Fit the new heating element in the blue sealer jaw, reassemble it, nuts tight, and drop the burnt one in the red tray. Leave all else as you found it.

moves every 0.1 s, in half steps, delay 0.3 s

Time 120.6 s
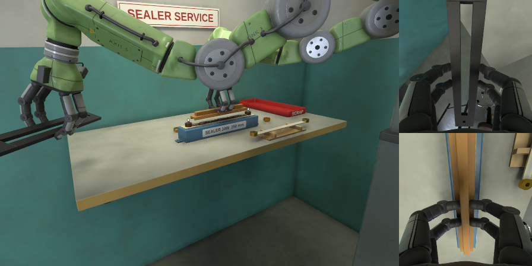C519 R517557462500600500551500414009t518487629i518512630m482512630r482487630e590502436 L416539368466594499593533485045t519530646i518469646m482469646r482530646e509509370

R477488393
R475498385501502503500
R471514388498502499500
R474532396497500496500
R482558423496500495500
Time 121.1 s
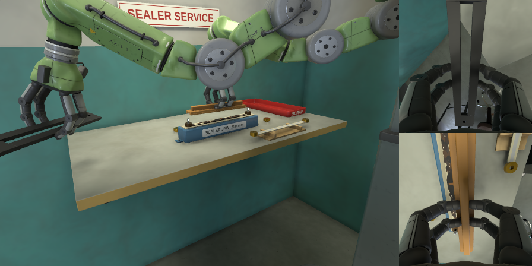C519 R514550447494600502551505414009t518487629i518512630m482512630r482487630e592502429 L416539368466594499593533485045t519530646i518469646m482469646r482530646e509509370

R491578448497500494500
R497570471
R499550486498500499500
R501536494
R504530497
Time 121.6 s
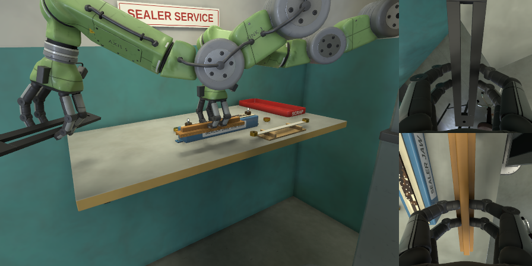C519 R507562423499600501550501413009t518487629i518512630m482512630r482487630e586502421 L416539368466594499593533485045t519530646i518469646m482469646r482530646e509509370

R503526499
R504524500500500500500
R504516500
Rt500504498i500492496m500491495r500510495
Rt500501500i500497499m500497499r500504499
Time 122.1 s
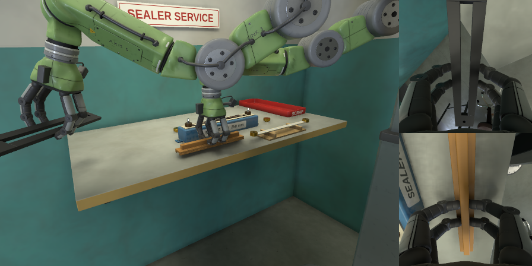C519 R507573421499600500550500413009t518487629i518512630m482512630r482487630e585504420 L416539368466594499593533485045t519530646i518469646m482469646r482530646e509509370

Rt500499500i500501500m500501500r500499500
Rt500499500
Rt500498500i500502500m500502500r500498500
Rt500498500i500502500m500502500r500498500
Rt500496500i500504500m500504500r500496500
Ri500504500m500504500r500495500
Rt500499500i500504500m500504500
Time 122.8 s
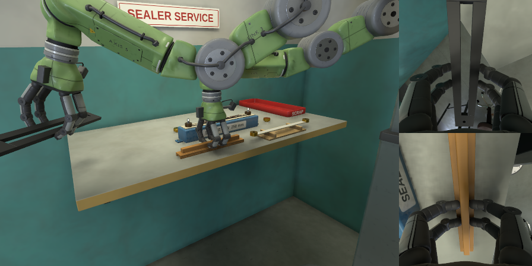C519 R507575421500600500550500413013t518484630i518514630m482514630r482485630e584504420 L416539368466594499593533485045t519530646i518469646m482469646r482530646e509509370

Ri500503500m500503500r500497500
hold
Rm500501500
Ri500499500m500499500
hold
Rr500500501
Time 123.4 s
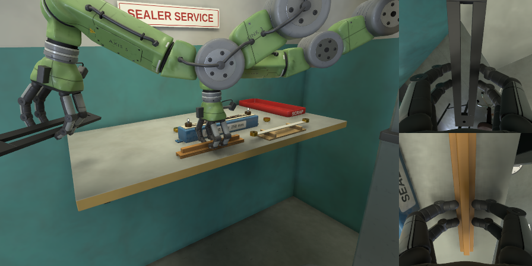C519 R507575421500600500550500413020t518482630i518518630m482518630r482481630e584504420 L416539368466594499593533485045t519530646i518469646m482469646r482530646e509509370

R503496499t500496500i500503501m500503501r500497501
R503476499i500504501r500496501
R502450501r500497500
R504424505t500499501m500502500r500499500
R510408515r500501500
R521414541
R533438570
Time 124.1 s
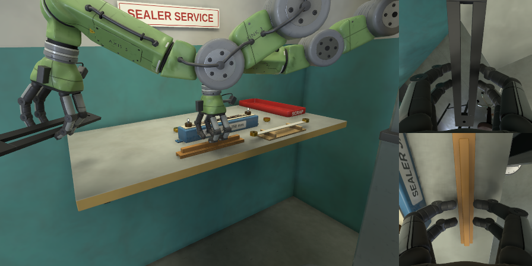C519 R507568421499600500550500413027t518478630i518521631m482521631r482477631e585503420 L416539368466594499593533485045t519530646i518469646m482469646r482530646e509509370

R541466590e522504535
R543486598e522510536
R545496599e522510536
R545496599e520506535
R546498597e518506534
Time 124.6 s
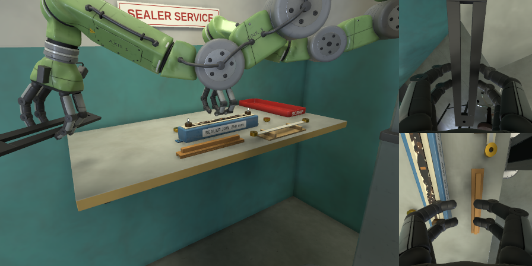C519 R514552437499600500550500413027t518478631i518521631m482522631r482478631e590500425 L416539368466594499593533485045t519530646i518469646m482469646r482530646e509509370

R544500591e514504533
R536498573e509502525
R526498550e504502518
R514498525e500500509
Re496500503
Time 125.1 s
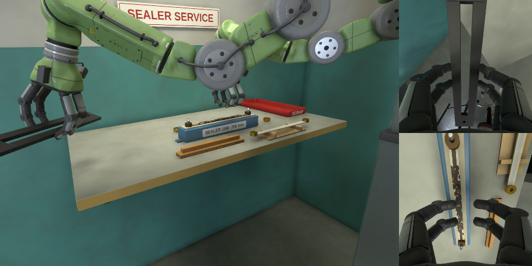C519 R525552463499600499550500413027t518478631i518521631m482522631r482478631e596503434 L416539368466594499593533485045t519530646i518469646m482469646r482530646e509509370

hold
hold
hold
hold
hold
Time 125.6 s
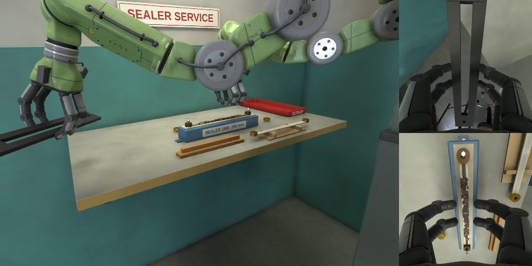C519 R527552467500600500550500413027t518478631i518521631m482522631r482478631e597503437 L416539368466594499593533485045t519530646i518469646m482469646r482530646e509510370

R489512492500498500500
R472524481
R463534476
R460538477
R474536484
R489530490t500503500i500497500m500497500r500503500
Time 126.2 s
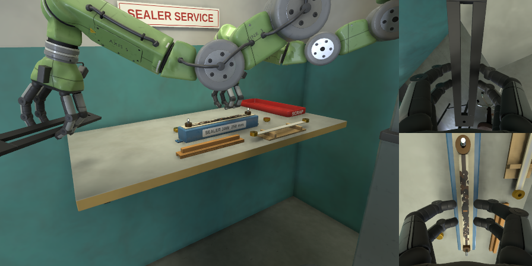C519 R523555465500600500551500414027t518478631i518521631m482522631r482478631e594503437 L416539368466594499593533485045t519530646i518469646m482469646r482530646e509510370

R500526496t500505500i500495500m500495500r500505500
R503522499t500505500i500495500m500495500r500505500
R503512499t500504500i500495500m500495500r500505500
R503504499t500503500i500495500m500495500r500505500
Ri500495500m500495500r500505500
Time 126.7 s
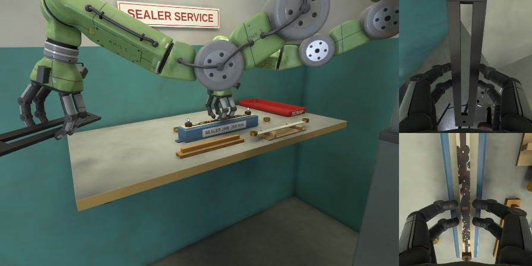C519 R517564462500600500551500414020t518482631i518518631m482519631r482481631e590504436 L416539368466594499593533485045t519530646i518469646m482469646r482530646e509510370

Rt500503500i500499500m500498500r500502500
Rt500500499i500497498m500497498r500503498
Rt500501498i500495497m500495497r500506497
Rt500501498
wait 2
R504500500
R503492499
R503484499
R503478499r500506497
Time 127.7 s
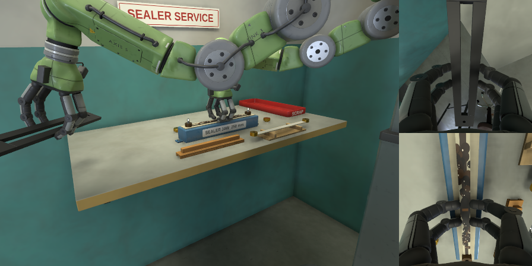C519 R517565462500600500551500414013t518485629i518514630m482514630r482485630e590505436 L416539368466594499593533485045t519530646i518469646m482469646r482530646e509510370

R503476499t500502499i500494497m500495497r500507496
R503474499m500494497r500508496
R504476500t500503499i500493496m500493496r500509495
R504476500i500492496m500492496r500510495
R503476499t500504498i500491495r500510494
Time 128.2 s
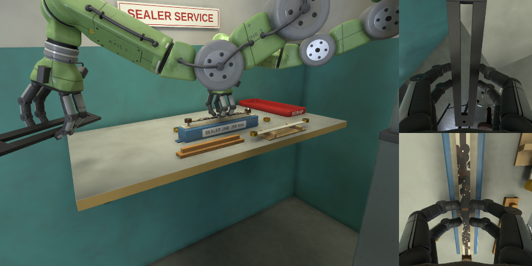C519 R517561462500600500551500414012t518485629i518514630m482514630r482485631e590504436 L416539368466594499593533485045t519530646i518469646m482469646r482530646e509510370

R503472499m500491496r500511494
R503470499
R503480499
Rm500491495
hold
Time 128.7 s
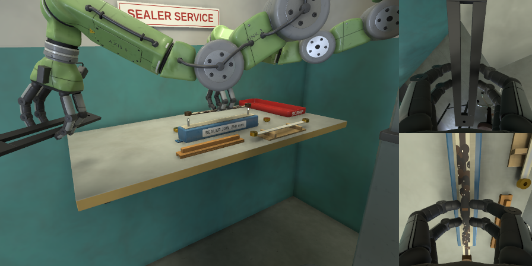C519 R517555462500600500551500414012t518485630i518514630m482514630r482485631e590502436 L416539368466594499593533485045t519530646i518469646m482469646r482530646e509510370

hold
R511490517503500504500
R522482536506500510500
R536482564506500510500
R546488588505500507500
R549492600
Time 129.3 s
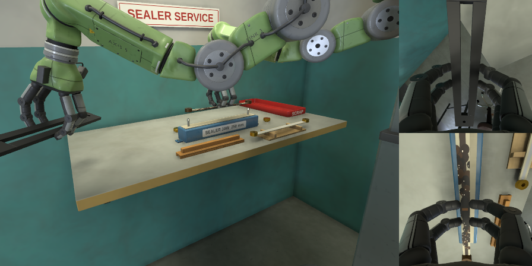C519 R518552465498600501551502414012t518485630i518514630m482514630r482485631e590501436 L416539368466594499593533485045t519530646i518469646m482469646r482530646e509510370

R550498603503500499500
R550508603
R548522598502500496500
R539550580499500493500
R530572559497500489500
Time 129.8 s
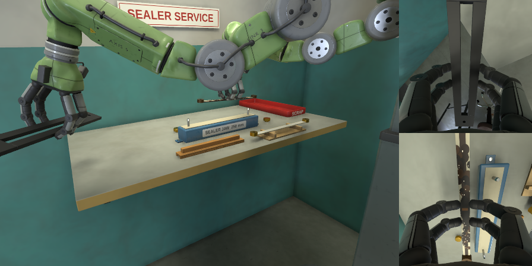C519 R530550489494600504551507414012t518485630i518514630m482514630r482485631e597503444 L416539368466594499593533485045t519530646i518469646m482469646r482530646e509510370

R520572535496500491500
R511556517498500495500
R506540506
R504530502
R503528499500500500500r500512493
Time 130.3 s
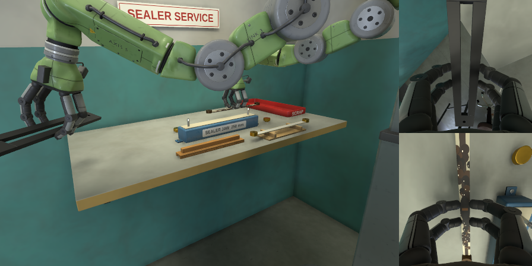C519 R537566506501600501551500414012t518485630i518514630m482514630r482485631e596503454 L416539368466594499593533485045t519530646i518469646m482469646r482530646e509510370

R503528499
R503526499
R503524499
R503512499
R504504497t500503499i500493496m500493497r500509495
